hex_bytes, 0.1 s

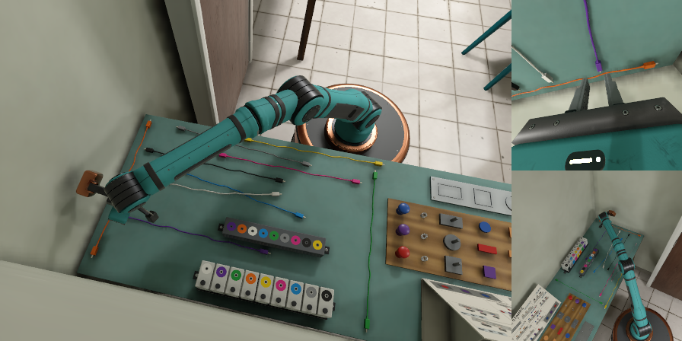R -390 922 293, -40 91 10, -24 0 -97, 28. Camera 1002, 2 91 42, 100 -2 0

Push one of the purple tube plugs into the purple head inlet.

8007FC7FB800800800BDE
